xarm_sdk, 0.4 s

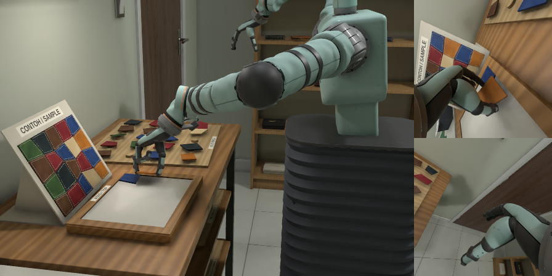R 361 -376 275, 0 0 -100, 91 -42 0, 81, tips 13 -10 103, 18 89 104, 3 90 105. L 512 341 48, 0 33 -94, -100 2 0, 29, tips 13 -11 105, 13 -66 105, 5 -38 54. Base. Camera 146 1393 486, 19 -93 -30, -98 -20 0
right.set_servo_cartesian([360.5, -376.0, 274.6, 179.9, -0.2, 65.1])
right.set_gripper_position(850)
right.move_thumb(12.6, -10.4, 103.3)
right.move_index(17.8, 89.0, 104.3)
right.move_middle(3.4, 89.6, 105.3)
left.set_servo_cartesian([512.1, 341.4, 48.4, 179.8, 19.3, -91.1])
left.set_gripper_position(302)
left.move_thumb(12.9, -10.8, 104.7)
left.move_index(13.1, -66.5, 105.2)
left.move_middle(5.3, -37.5, 54.2)
base.move(0.0, 0.0, 0.0)

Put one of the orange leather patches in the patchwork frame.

right.set_servo_cartesian([360.7, -376.2, 274.5, 180.0, -0.2, 65.1])
left.set_servo_cartesian([511.9, 342.3, 44.8, 179.9, 19.7, -91.1])
left.set_gripper_position(140)
left.move_thumb(13.6, -17.8, 103.6)
left.move_index(13.7, -60.0, 104.5)
left.move_middle(5.3, -37.0, 54.9)
base.move(0.0, 0.1, 0.0)
